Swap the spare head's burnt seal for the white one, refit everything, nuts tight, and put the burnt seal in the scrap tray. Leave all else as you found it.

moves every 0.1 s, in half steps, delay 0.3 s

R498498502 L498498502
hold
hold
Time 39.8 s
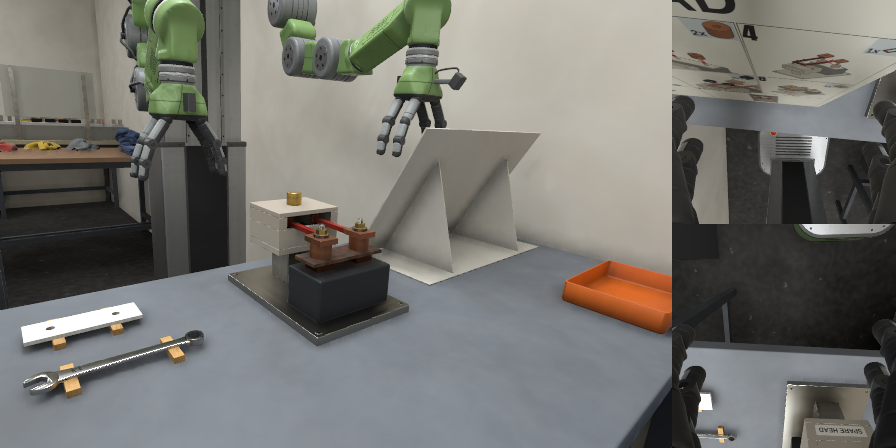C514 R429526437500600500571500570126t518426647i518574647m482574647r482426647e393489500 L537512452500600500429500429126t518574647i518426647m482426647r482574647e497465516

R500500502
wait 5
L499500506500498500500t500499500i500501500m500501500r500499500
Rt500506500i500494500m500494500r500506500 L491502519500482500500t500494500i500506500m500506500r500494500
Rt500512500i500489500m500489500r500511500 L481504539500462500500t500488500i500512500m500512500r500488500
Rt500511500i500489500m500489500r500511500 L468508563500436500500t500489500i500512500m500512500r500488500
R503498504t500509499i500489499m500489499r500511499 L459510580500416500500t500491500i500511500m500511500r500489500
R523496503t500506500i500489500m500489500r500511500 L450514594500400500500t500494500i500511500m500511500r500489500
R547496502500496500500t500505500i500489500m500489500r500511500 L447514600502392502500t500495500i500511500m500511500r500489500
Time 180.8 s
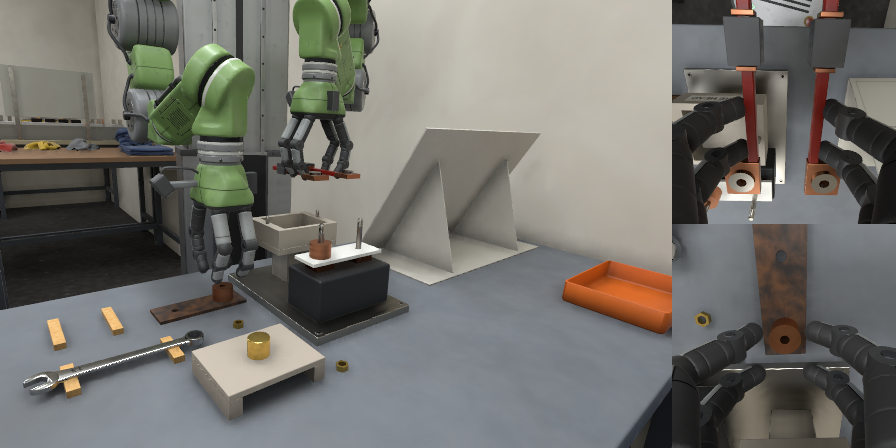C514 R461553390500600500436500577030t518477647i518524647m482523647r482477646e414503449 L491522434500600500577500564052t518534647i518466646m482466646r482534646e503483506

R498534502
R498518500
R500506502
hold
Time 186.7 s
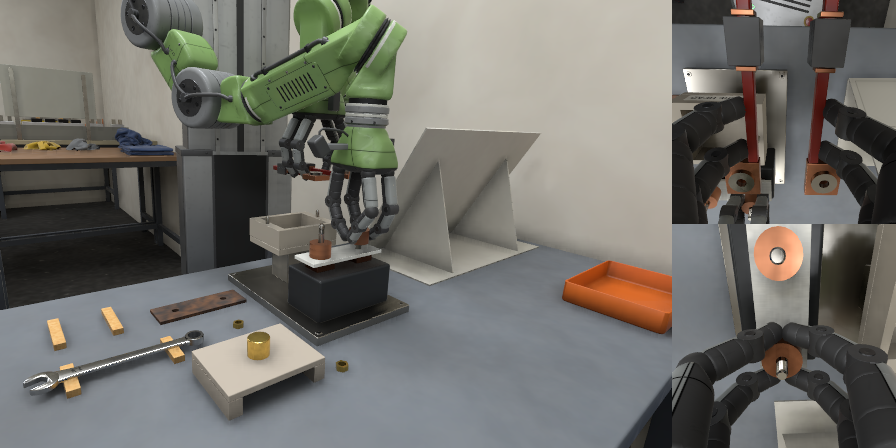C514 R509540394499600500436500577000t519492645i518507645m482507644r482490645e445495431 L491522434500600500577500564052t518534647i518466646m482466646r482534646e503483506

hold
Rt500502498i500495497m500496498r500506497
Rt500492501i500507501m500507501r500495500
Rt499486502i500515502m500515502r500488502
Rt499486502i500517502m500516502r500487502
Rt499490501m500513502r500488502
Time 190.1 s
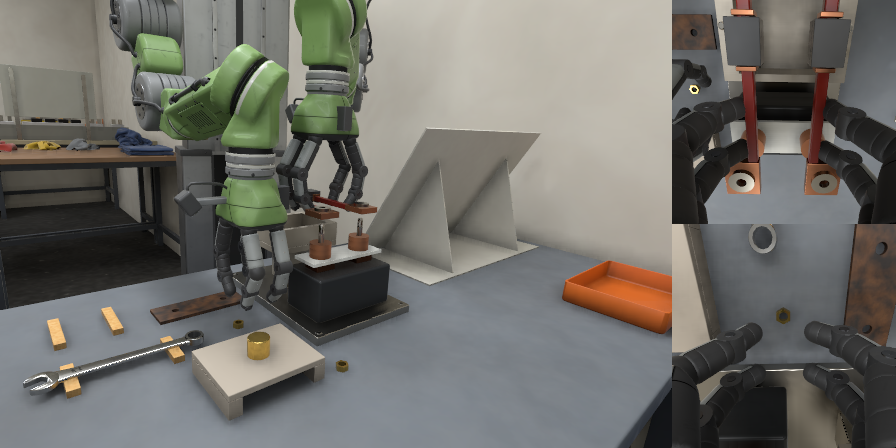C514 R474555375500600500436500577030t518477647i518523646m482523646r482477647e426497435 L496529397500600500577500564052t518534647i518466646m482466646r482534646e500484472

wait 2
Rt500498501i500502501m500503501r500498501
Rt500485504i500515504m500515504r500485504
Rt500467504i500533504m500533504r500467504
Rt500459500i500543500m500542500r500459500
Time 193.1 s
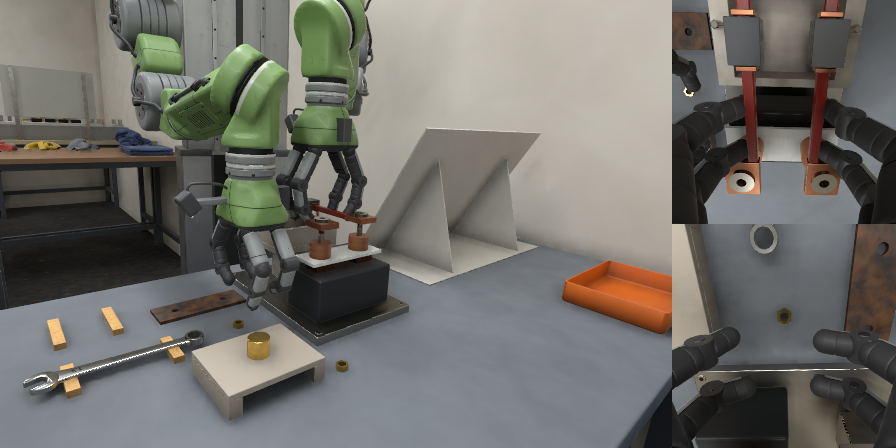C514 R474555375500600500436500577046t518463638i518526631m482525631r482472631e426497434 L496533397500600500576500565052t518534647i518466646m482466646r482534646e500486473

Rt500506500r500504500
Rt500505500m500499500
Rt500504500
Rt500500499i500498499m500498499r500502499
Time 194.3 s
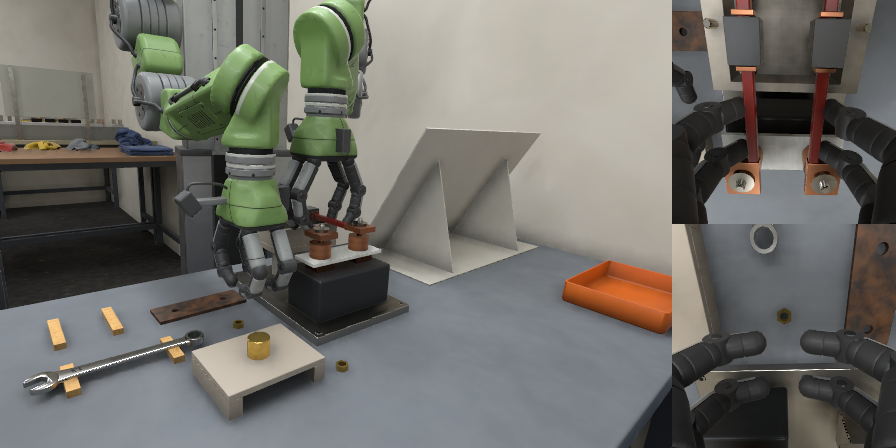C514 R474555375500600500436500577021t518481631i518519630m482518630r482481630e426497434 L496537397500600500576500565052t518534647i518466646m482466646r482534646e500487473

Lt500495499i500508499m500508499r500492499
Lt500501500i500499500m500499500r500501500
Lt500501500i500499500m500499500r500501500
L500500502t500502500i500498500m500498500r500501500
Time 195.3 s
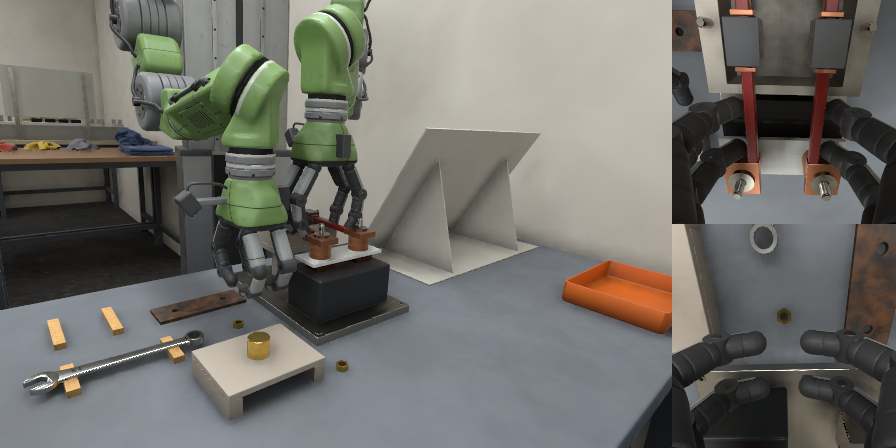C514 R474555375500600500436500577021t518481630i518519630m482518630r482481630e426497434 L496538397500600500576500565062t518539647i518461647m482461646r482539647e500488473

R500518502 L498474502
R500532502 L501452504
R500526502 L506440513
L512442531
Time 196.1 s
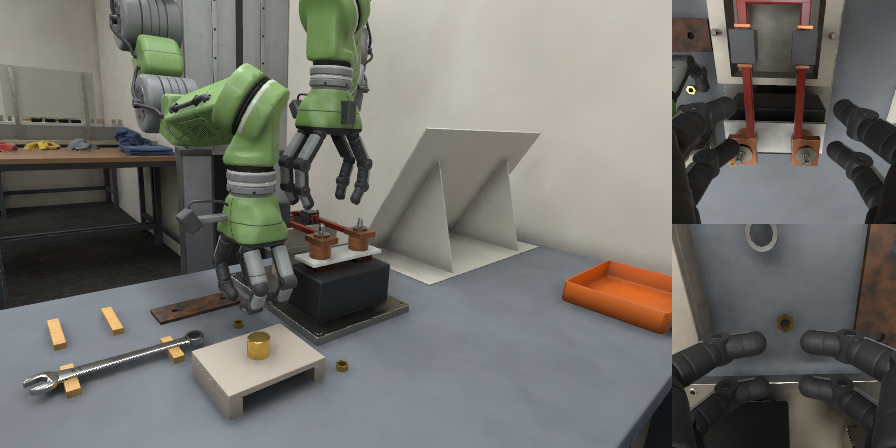C514 R475561375500600500436500577021t518481630i518519630m482518630r482481630e426498434 L498526401500600499576501565071t518544647i518457646m482456647r482544646e500484475

Re502502498 L547478623e493470610
L547496623e481476612
Re500500500 L545520619e470500605
Re500496500 L542538611e460524590
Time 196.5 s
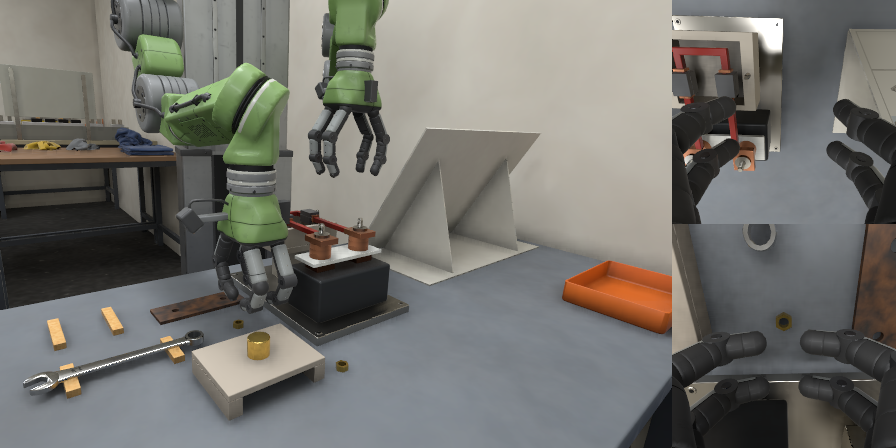C514 R475560375500600500436500577021t518481630i518519630m482518630r482481630e426498434 L507518424500600498576501565071t518544647i518457646m482456647r482544646e501480495

L533538590
L523528565
L513516537
hold
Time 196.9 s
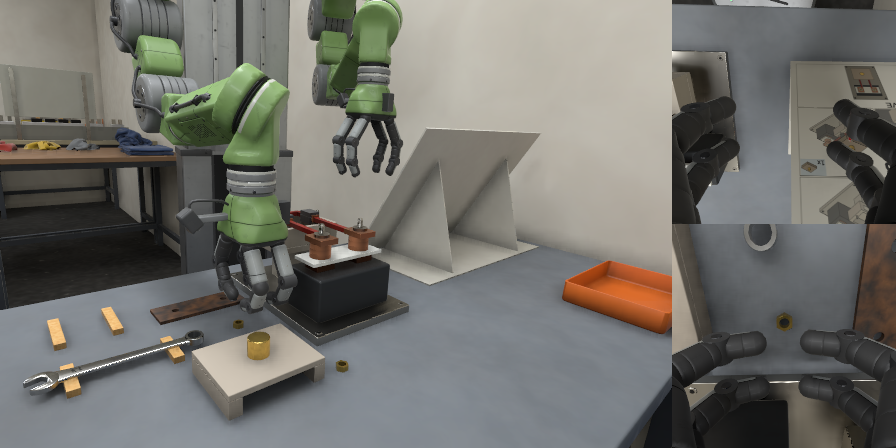C514 R475560375500600500436500577021t518481630i518519630m482518630r482481630e426498434 L516522448499600499576501565071t518544647i518457646m482456647r482544646e495480517

hold
hold
hold
R498516500
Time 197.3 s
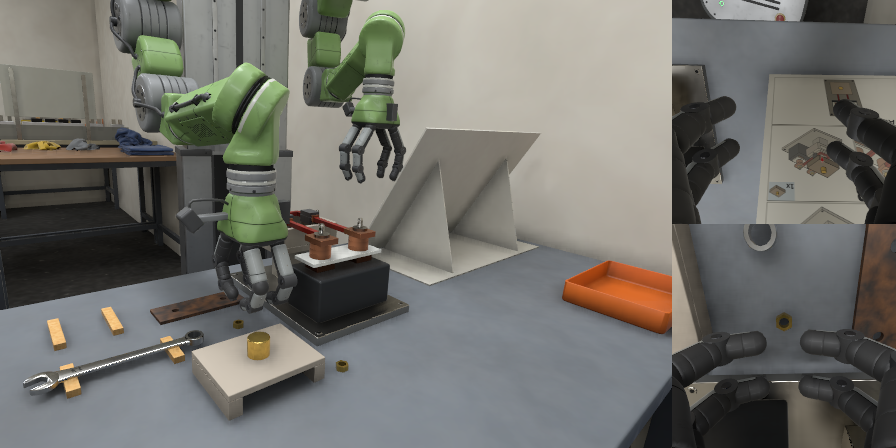C514 R475560375500600500436500577021t518481630i518519630m482518630r482481630e426497434 L518525454500600500576500565071t518544647i518457646m482456647r482544646e490481523

R498532500500502500500e500500500 Le501520496
R498538500
R498528500
R498516502
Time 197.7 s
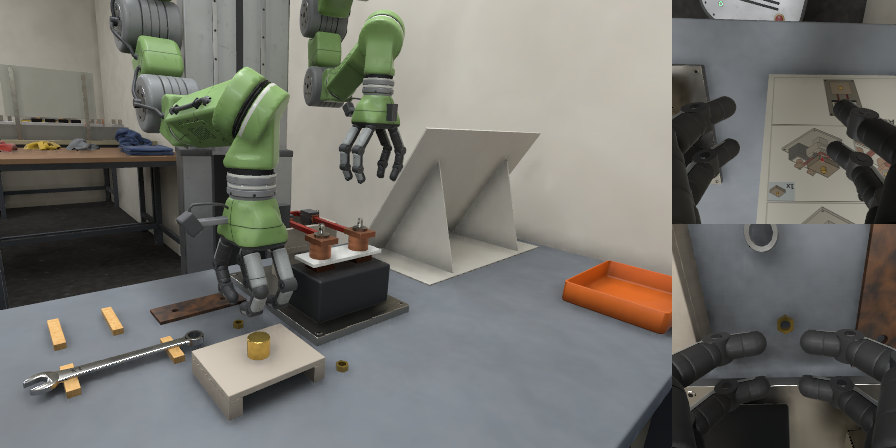C514 R475563375500600500436500577021t518481630i518519630m482518630r482481630e426498434 L518525454500600500576500565071t518544647i518457646m482456647r482544646e490481523

hold
R500500500
hold
Rt500503500i500498500m500497500r500502500
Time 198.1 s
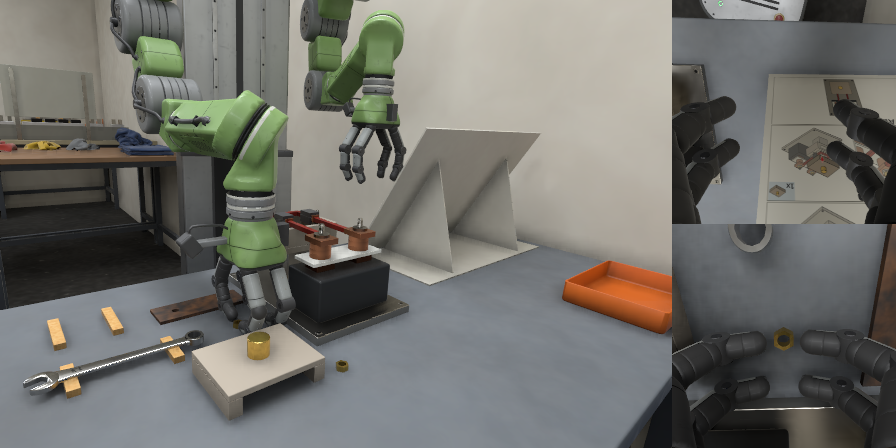C514 R474568375500600500437500577021t518481630i518519630m482518630r482481630e426498434 L518525454500600500576500565071t518544647i518457646m482456647r482544646e490483522

Rt500505500i500495500m500495500r500505500
hold
Rt500504500i500495500m500495500r500505500
Rt500503500i500495500m500495500r500505500
Rt500503500i500495500m500495500r500505500
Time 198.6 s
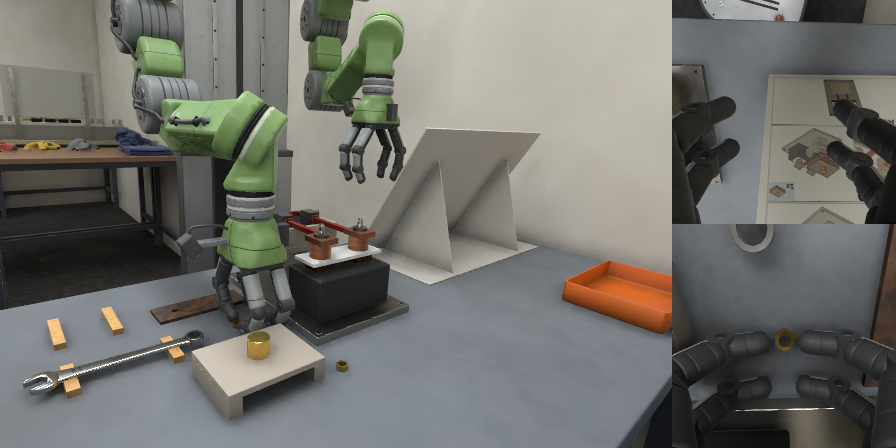C514 R474568374500600500437500577015t518485630i518516630m482515631r482484630e426498434 L518525454500600500576500565071t518544647i518457646m482456647r482544646e490483522

Rt500498500i500501500m500495500r500505500
Ri500501500m500495500r500505500
Rm500495500r500505500
Rt500501500i500499500m500499500r500501500
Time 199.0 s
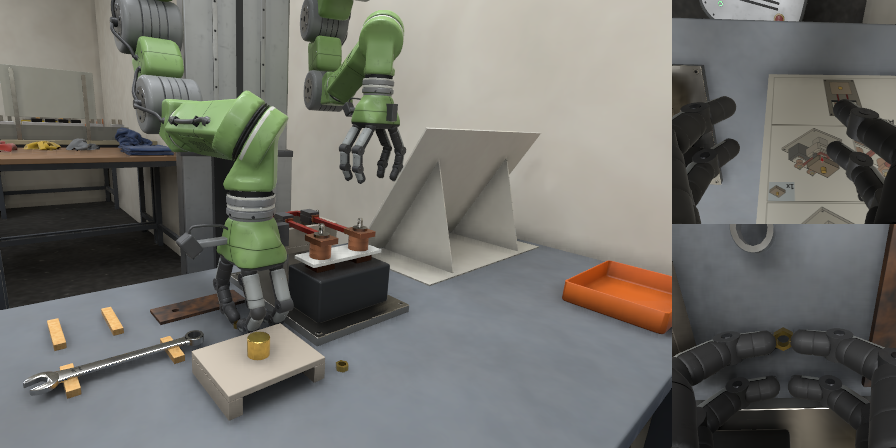C514 R474568374500600500437500577009t518487631i518512631m482510631r482490630e426498434 L518525454500600500576500565071t518544647i518457646m482456647r482544646e490483522

Rt500504499i500495498m500497498r500503498
Rt500503500i500497500m500498500r500503500
Ri500499499m500498499r500502499
Rt500503499i500496498m500495498r500504498
Rt500505497i500493496m500492495r500507495
Rt500506496i500491495m500491494r500508495
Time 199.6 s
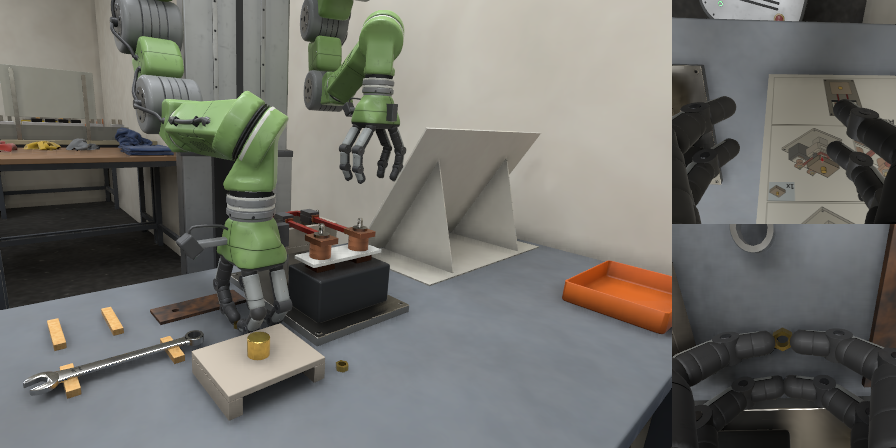C514 R475568374500600500437500577009t518487631i518512631m482506631r482493631e426498434 L518525454500600500576500565071t518544647i518457646m482456647r482544646e490483522

R498496502t500505497i500493496m500492495r500507496
R498486502t500503499i500494498m500494497r500506498
R500476502t500504498i500494497r500506497
R502468502500498500500i500493497m500493496r500507496
R503462504500494500500t500506497i500492496m500491495r500508495
R507444507500488500500
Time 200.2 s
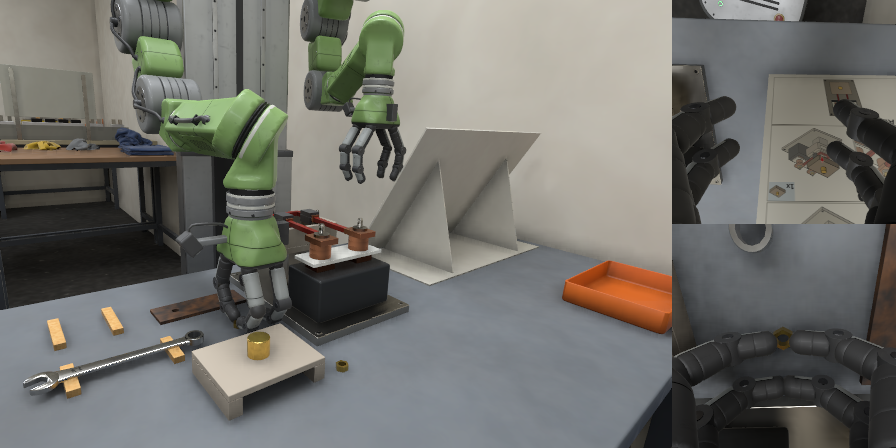C514 R474567375500600500437500577007t518488630i518512630m482505630r482494630e426498434 L518525454500600500576500565071t518544647i518457646m482456647r482544646e490483522

R514424510500480500500
R518402514500470500500
R523388517500462502500e515474492
R529386522500454502500i500491495m500491495r500509496e522468487
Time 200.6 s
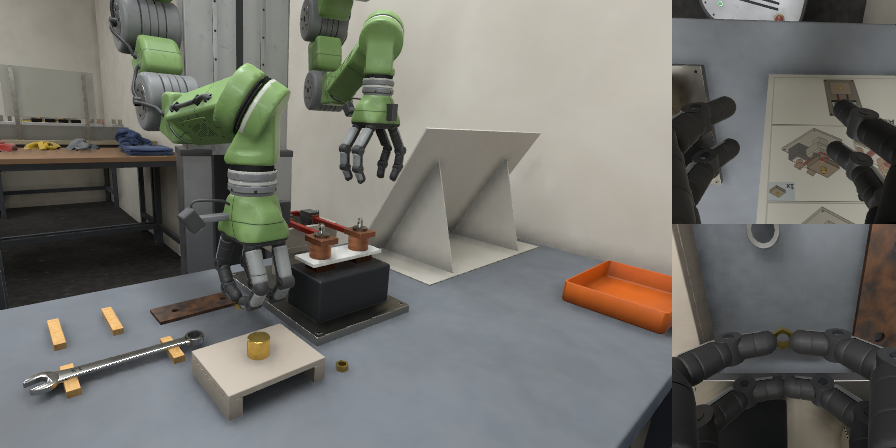C514 R475559375500600500433500575007t518488631i518512631m482505631r482494630e426496435 L518525454500600500576500565071t518544647i518457646m482456647r482544646e490483522

R538394527502442502500
R551430535502420502500
R563472544502402502500 L500500502500502500500
R569492549502392500500
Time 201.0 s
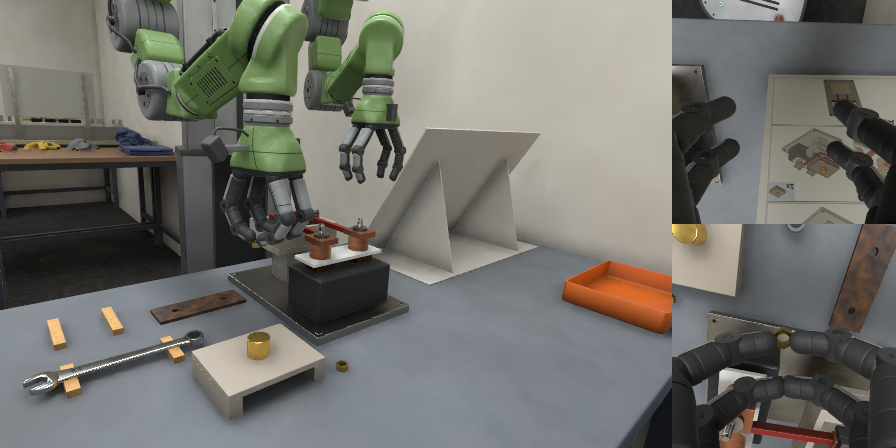C514 R480537378500600499417501555007t518488631i518512631m482505631r482494630e428491434 L518525454500600500576500565071t518544647i518457646m482456647r482544646e490483522

R571496547500392500500
R567502545500396498500
R560508542502404498500
R545514534502426498500
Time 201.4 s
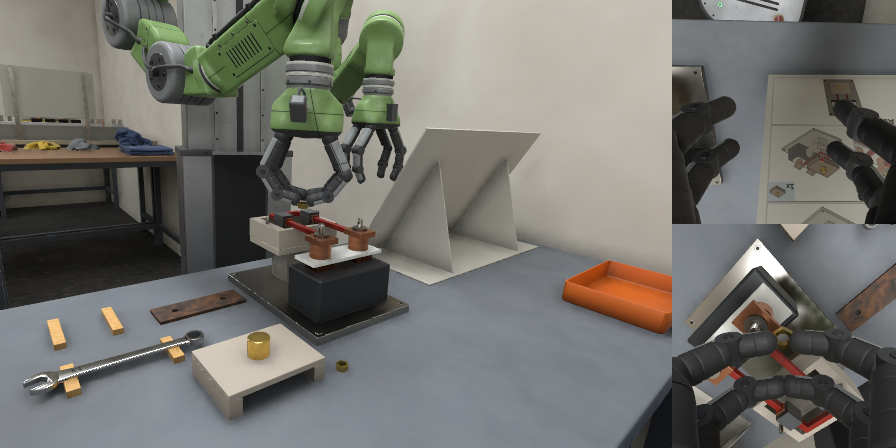C514 R492528387499600500400499494007t518488631i518512631m482505631r482494631e434484433 L518525454500600500577500564071t518544647i518457646m482456647r482544646e490483523

R532514524500450498500
R514510512500474498500
hold
hold
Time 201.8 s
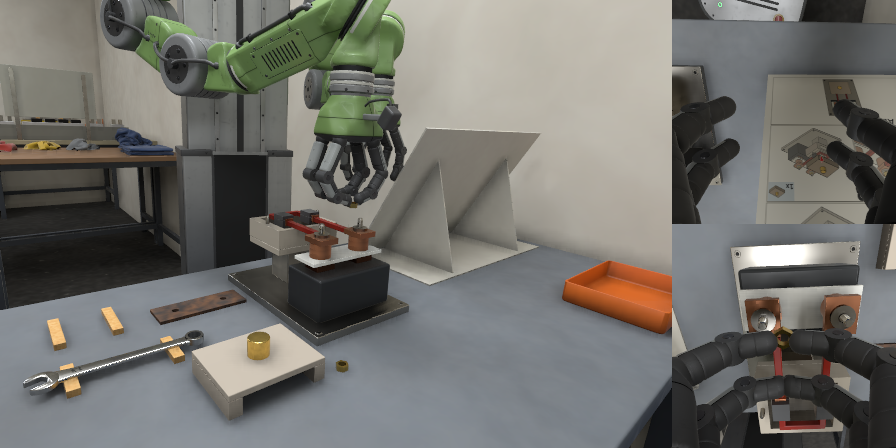C514 R505530395499600500426500433007t518488631i518512631m482505631r482494631e440482434 L518525454500600500577500564071t518544647i518457646m482456647r482544646e490483523

hold
hold
hold
hold
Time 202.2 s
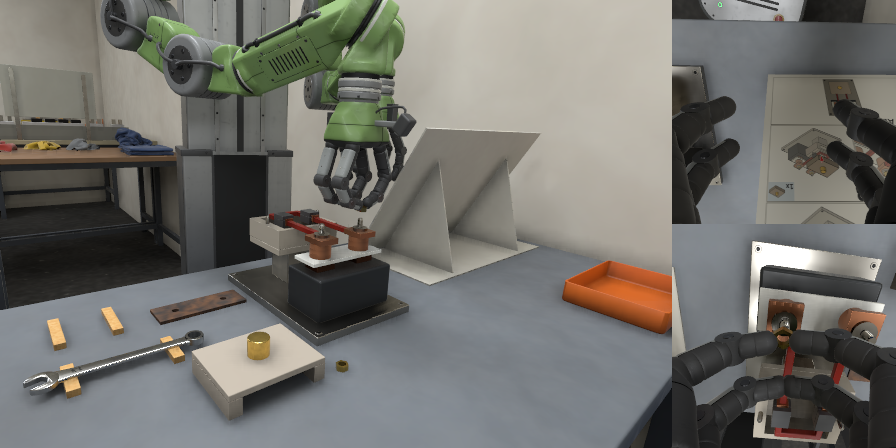C514 R507531396500600500434500425007t518488631i518512631m482505631r482494631e441482434 L518525454500600500577500564071t518544647i518457646m482456647r482544646e490483523

hold
R496506501
R496514501
R496518501
R498516500
hold
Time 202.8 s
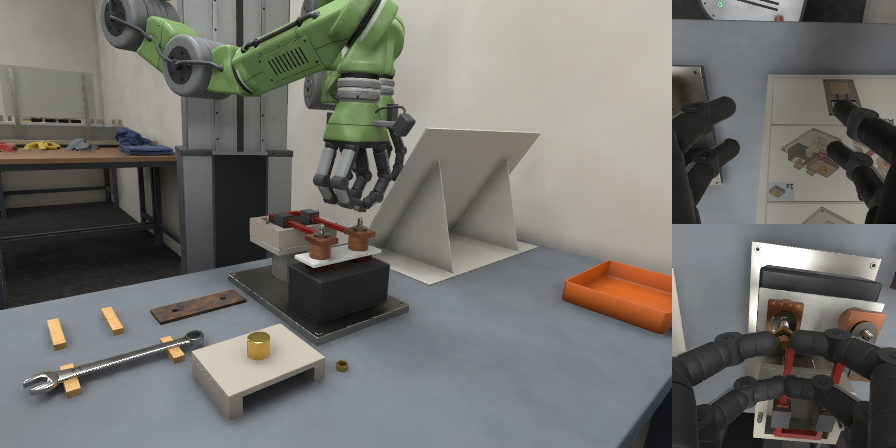C514 R507532396500600500434500425007t518488631i518512631m482505631r482494631e441482434 L518525454500600500577500564071t518544647i518457646m482456647r482544646e490483523

hold
hold
R498502502
R498506502
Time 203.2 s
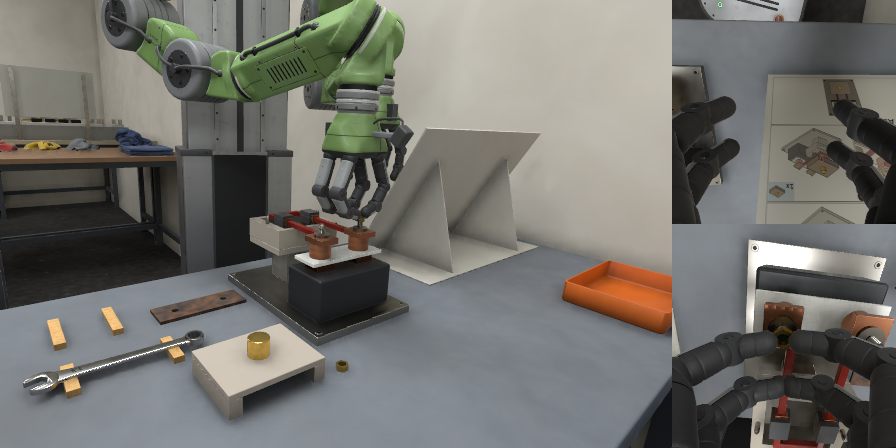C514 R506535396500600500434500425007t518488631i518512631m482505631r482494631e440484434 L518525454500600500577500564071t518544647i518457646m482456647r482544646e490483523

R498508502
R498508500
R498504500
hold
R500504502500510500500
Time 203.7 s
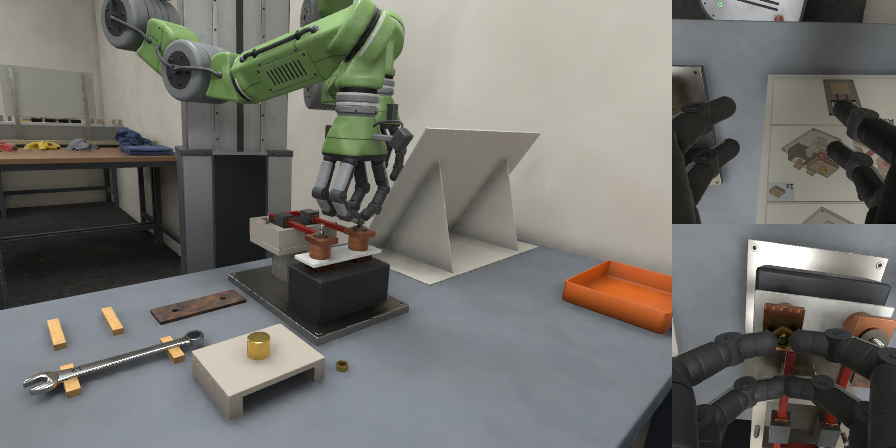C514 R506536396500600500434500425007t518488631i518512631m482505631r482494631e440484434 L518525454500600500577500564071t518544647i518457646m482456647r482544646e490483523

R501504504500524500500
R505504505500560502500
R511504509502596502500
R515504506502616500500
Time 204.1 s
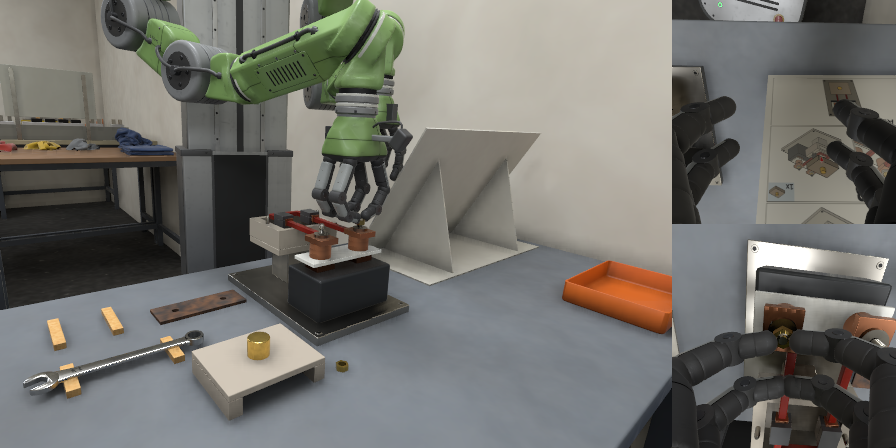C514 R507536396501600500432500427007t518488631i518512631m482505631r482494631e440484434 L518525454500600500577500564071t518544647i518457646m482456647r482544646e490483523

R515504504500618500500
R516504500500618500500
R516504496502620500500
R513502492502620500500
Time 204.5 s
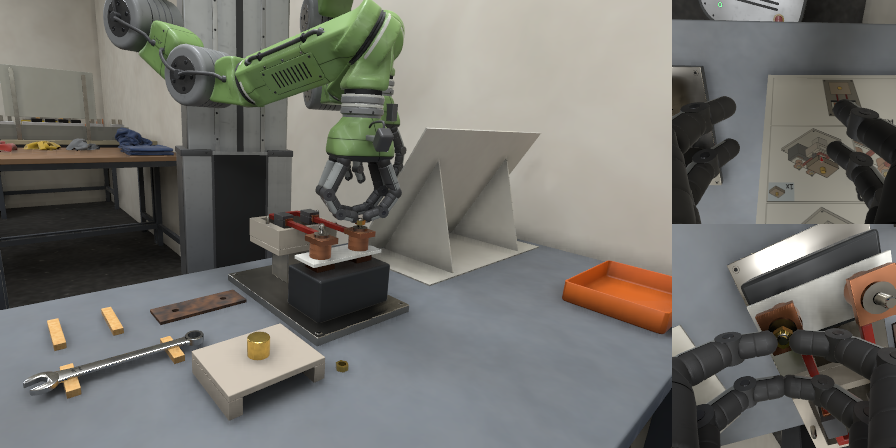C514 R509536398500600500403500476007t518488631i518512630m482505631r482494631e442486434 L518525454500600500577500564071t518544647i518457646m482456647r482544646e490483523

R511504488502620500500
R508504487500618500500
R506502485500618500500
R502502484500618500500
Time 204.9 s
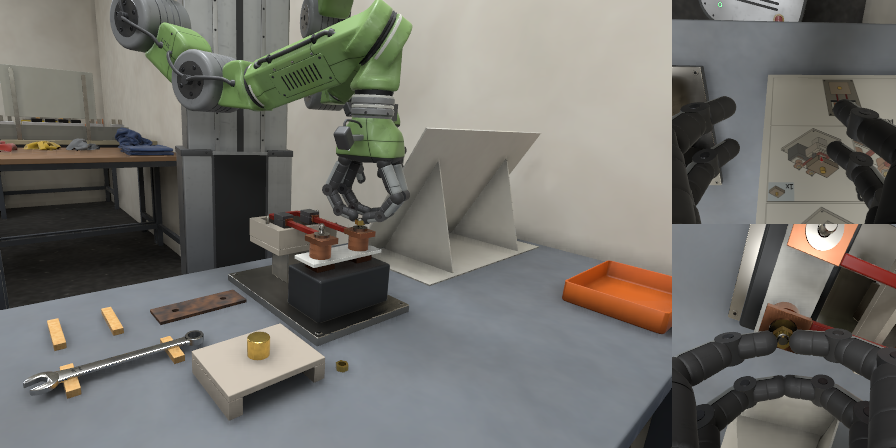C514 R512536397500600500417500556007t518488631i518512630m482505631r482494631e445488433 L518525454500600500577500564071t518544647i518457646m482456647r482544646e490483523

R498502482502620500500
R494502483502620500500
R490502485500620500500
R486502488500618500500
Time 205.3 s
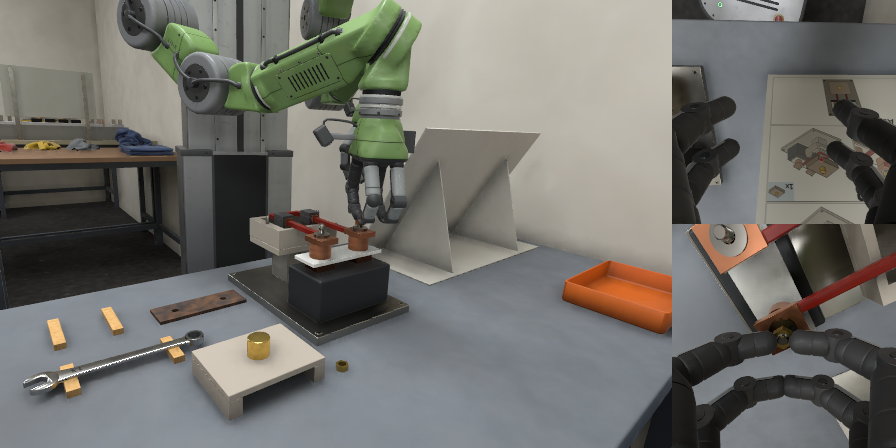C514 R514536394500600499486501599007t518488631i518512630m482505631r482494631e448489431 L518525454500600500577500564071t518544647i518457646m482456647r482544646e490483523

R484502488500618498500
R481502493500618500500
R479502495500620500500
R480504499500620500500
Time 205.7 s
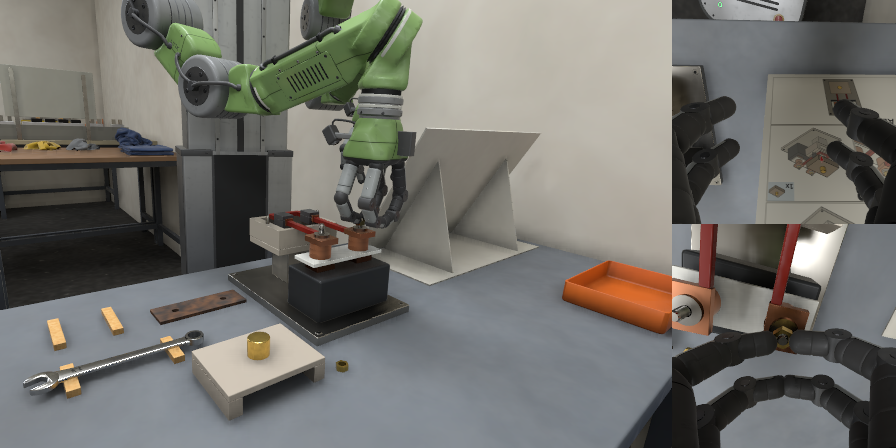C514 R513536391500600500565500576007t518488631i518512630m482505631r482494631e449490429 L518525454500600500577500564071t518544647i518457646m482456647r482544646e490483523

R480502503500620500500
R481502507500618500500t500506496i500492496r500509495
R481502511500618500500
R484502514500620500500
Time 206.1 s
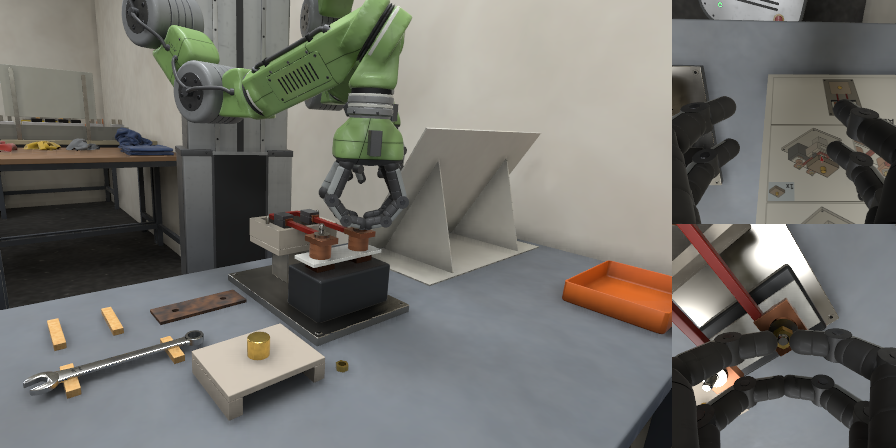C514 R510536389500600500600500502007t518488631i518512630m482505631r482494631e447493429 L518525454500600500577500564071t518544647i518457646m482456647r482544646e490483523

R488502514500612500500
R491502511500572500500
hold
R498502502500506502500
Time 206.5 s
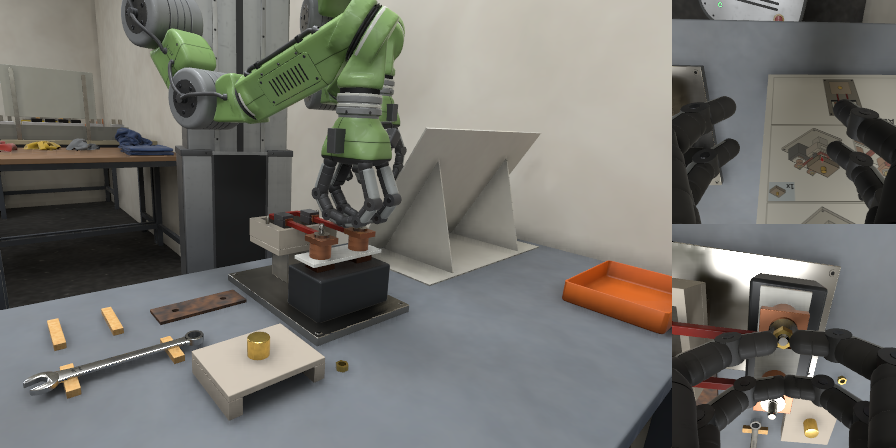C514 R507536390500600500568500427007t518488630i518512630m482505631r482494631e444495430 L518525454500600500577500564071t518544647i518457646m482456647r482544646e490483523

hold
hold
Rt500505497i500494498m500493496r500507496
Rt500502499i500498499m500497499r500502499
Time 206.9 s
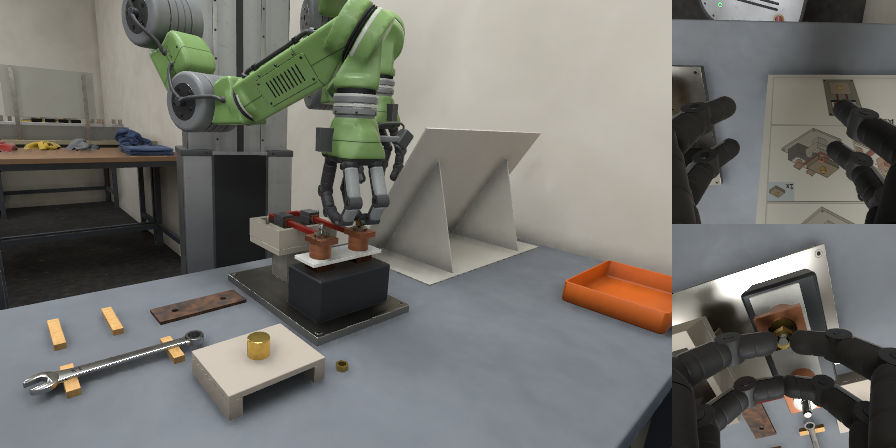C514 R506536392500600500541500409007t518488630i518512630m482505631r482494631e443496431 L518525454500600500577500564071t518544647i518457646m482456647r482544646e490483523

Rt500499500i500501500m500501500r500499500
Rt500498500m500501500r500499500
Rt500497500i500502500m500502499r500499499
Rt500497500i500503500m500502499r500498499
Rt500495500i500507500m500507499r500493499
Rm500510500r500491500
Rt500498500i500503500
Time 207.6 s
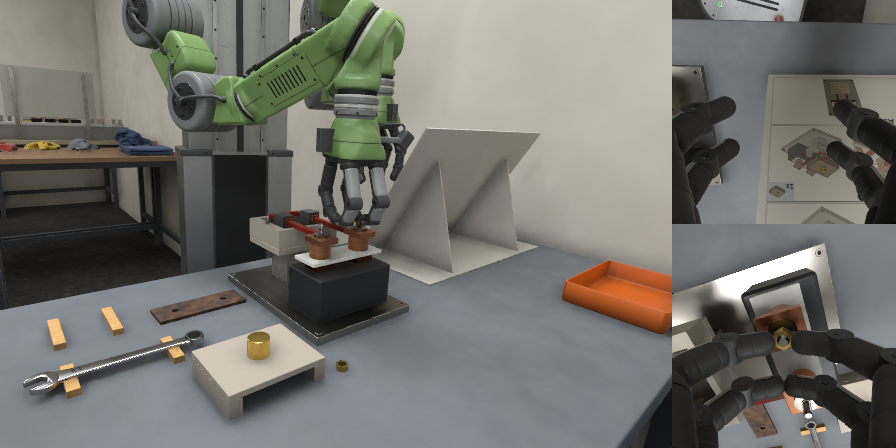C514 R506537392500600500541500409010t518487630i518513630m482507631r482492631e443496431 L518525454500600500577500564071t518544647i518457646m482456647r482544646e490483523

Ri500500501
R498498500500494500500
R500498498500470500500r500499500
R501498494500442500500i500499500
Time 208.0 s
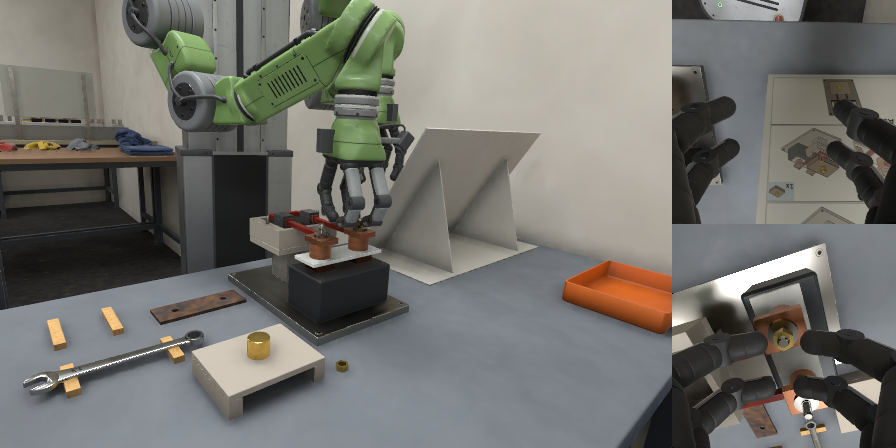C514 R506537392500600500541500409021t518482630i518519630m482515631r482485630e443496431 L518525454500600500577500564071t518544647i518457646m482456647r482544646e490483523

R507500491500414500500
R511500490500394500500
R513498492500386500500
R514498496500384500500
